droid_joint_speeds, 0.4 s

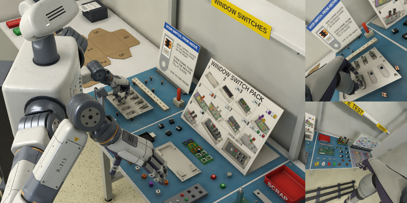R joints 16 88 39 124 98 -105 34, 350 -394 545, 0 0 -100, 100 0 0, 96, tips 15 -12 123, 21 106 124, 4 106 125, -13 107 122, -28 104 102. L joints -43 5 45 122 27 -51 8, 207 514 45, 4 2 -100, -77 -64 -5, 8, tips 15 -29 125, 16 -61 125, 7 -44 66, -10 -41 59, -21 -41 53. Torso joints 829. Base. Camera 423 -1174 1392, -4 78 -63, 100 5 0

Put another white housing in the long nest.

[0.00, -0.01, 0.00, 0.01, -0.01, 0.00, 0.00, 0.00, 0.000, 0.000, 0.000, 0.000, 0.000, 0.000, 0.000, 0.000, 0.000, 0.000, 0.000, 0.000, 0.000, 0.000, 0.000, 0.00, 0.08, -0.06, -0.07, -0.03, -0.02, 0.08, 1.00, 0.000, 0.000, 0.000, 0.000, 0.000, 0.000, 0.000, 0.000, 0.000, 0.000, 0.000, 0.000, 0.000, 0.000, 0.000, 0.004, 0.000, 0.000, 0.000]
